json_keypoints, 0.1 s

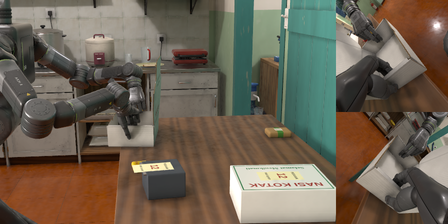R 461 -110 48, 21 8 -98, 9 99 10, 8, tips 16 35 124, 23 62 124, 6 56 125, -10 44 55, -22 41 51. L 488 118 48, 18 -3 -98, 11 99 -1, 7, tips 14 -36 124, 23 -59 124, 6 -57 125, -10 -43 55, -22 -42 51. Base. Camera 505 -1779 543, 6 97 -24, 100 -7 -1
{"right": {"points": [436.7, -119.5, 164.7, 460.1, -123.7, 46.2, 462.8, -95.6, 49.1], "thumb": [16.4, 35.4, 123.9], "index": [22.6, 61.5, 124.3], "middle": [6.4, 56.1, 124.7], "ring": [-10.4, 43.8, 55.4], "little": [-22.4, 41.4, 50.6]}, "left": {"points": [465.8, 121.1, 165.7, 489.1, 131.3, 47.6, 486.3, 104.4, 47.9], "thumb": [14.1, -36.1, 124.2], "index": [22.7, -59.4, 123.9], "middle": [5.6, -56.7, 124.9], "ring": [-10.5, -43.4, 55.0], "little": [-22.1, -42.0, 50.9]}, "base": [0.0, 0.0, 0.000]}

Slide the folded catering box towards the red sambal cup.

{"right": {"points": [440.1, -117.8, 157.9, 460.3, -122.0, 39.3, 462.6, -102.2, 40.6], "thumb": [16.4, 45.9, 120.9], "index": [22.6, 61.0, 124.3], "middle": [6.0, 52.5, 122.8], "ring": [-10.7, 43.2, 56.3], "little": [-22.1, 41.4, 50.7]}, "left": {"points": [467.3, 121.2, 162.7, 489.4, 128.0, 44.5, 487.1, 108.2, 44.6], "thumb": [16.1, -46.1, 121.2], "index": [22.7, -57.4, 123.9], "middle": [5.5, -52.3, 123.1], "ring": [-10.7, -43.2, 56.0], "little": [-22.1, -41.9, 50.2]}, "base": [0.3, -0.1, 0.000]}
